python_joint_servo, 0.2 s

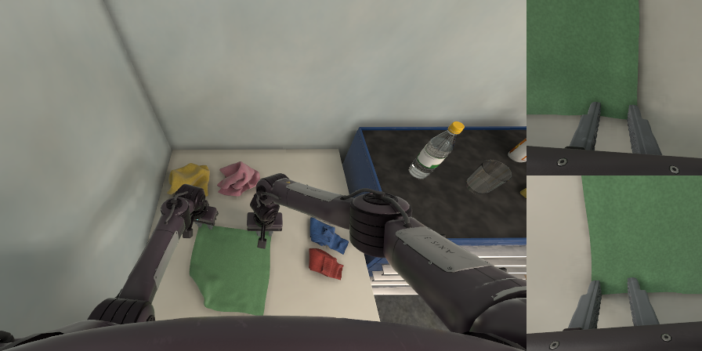R joints 51 -1 -95 39 -54 -23 125, 468 -4 818, 3 0 -100, 1 100 0, 29. L joints 12 3 -5 61 -14 -70 5, 498 209 817, 4 -1 -100, 22 98 0, 30. Torso joints 942. Base. Head 0 54. Camera 129 1 1643, 58 0 -82, 0 -100 0
right.servo_j([0.888, -0.023, -1.650, 0.686, -0.949, -0.394, 2.188])
right.gripper.move(0.029)
left.servo_j([0.210, 0.060, -0.083, 1.065, -0.238, -1.221, 0.079])
left.gripper.move(0.030)
torso.move(0.942)
base.move(0.000, 0.000, 0.000)
head.move(0.000, 0.950)

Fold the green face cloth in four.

right.servo_j([0.887, -0.028, -1.651, 0.676, -0.946, -0.391, 2.183])
left.servo_j([0.213, 0.060, -0.083, 1.057, -0.237, -1.216, 0.078])
